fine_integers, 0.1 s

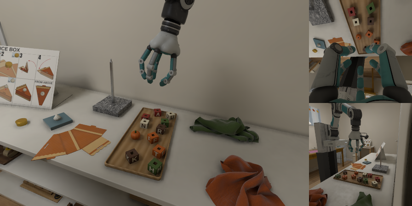R 549 -341 259, -13 19 -97, -92 -38 5, 53, tips 0 -35 147, 33 -11 147, 20 28 146, -20 28 146, -33 -11 147. Base. Camera 34 -447 431, 87 17 -45, 23 -97 7
54867,-34075,25915,-25195,17021,3325,5299,0,-3484,14686,3267,-1087,14662,2038,2758,14603,-2026,2774,14604,-3269,-1090,14661,0,0,0

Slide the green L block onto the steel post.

56665,-34220,25988,-25054,19106,2591,5303,0,-3482,14691,3283,-1065,14597,2023,2765,14595,-2038,2793,14595,-3285,-1069,14596,-6,-10,1
